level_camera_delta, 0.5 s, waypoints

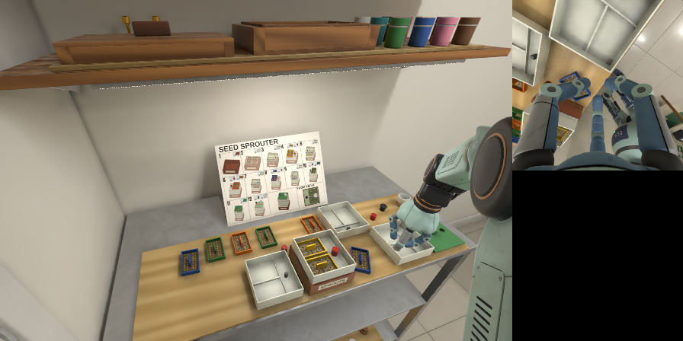R 418 551 446, -6 100 5, 28 7 -96, 26, tips 0 -21 146, 18 10 147, -18 11 147. Base. Head -16 34. Camera 662, 0 56 83, 100 0 0

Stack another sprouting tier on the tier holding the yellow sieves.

R583512501501500495499t500500500i500500500m500500500
